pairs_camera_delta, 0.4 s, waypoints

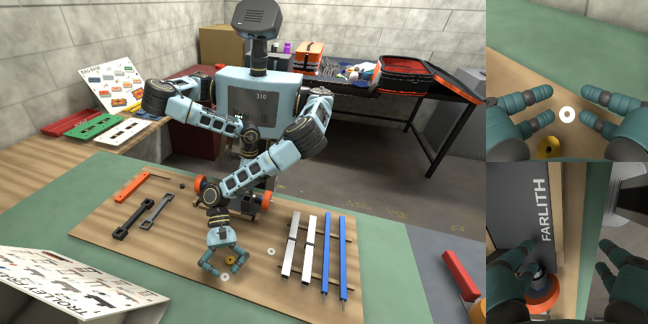R 28 90 894, 3 85 52, 32 -51 80, 85, tips 19 -50 131, 19 50 131, -19 50 131, -19 -51 132. L -45 311 622, 15 94 -31, -98 10 -18, 30, tips 18 23 109, 19 -23 109, -19 -23 109, -19 23 109. Base. Camera 652, 3 -81 -58

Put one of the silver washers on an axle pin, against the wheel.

R: position x=+0 y=+1 z=+0 rotation rx=+0.3 ry=+0.1 rz=-0.2 grip=+1 thumb thumb_x=+0 thumb_y=+0 thumb_z=+0 index index_x=+0 index_y=+0 index_z=+0 middle middle_x=+0 middle_y=+0 middle_z=+0 ring ring_x=+0 ring_y=+1 ring_z=-1 | L: position x=+0 y=+13 z=+7 rotation rx=+0.0 ry=+0.1 rz=+0.1 grip=+1 thumb thumb_x=+0 thumb_y=+1 thumb_z=+0 index index_x=+0 index_y=+0 index_z=+0 middle middle_x=+0 middle_y=+0 middle_z=+0 ring ring_x=+0 ring_y=+0 ring_z=+0 | base forward=+0 left=+0 turn_left=+0.0
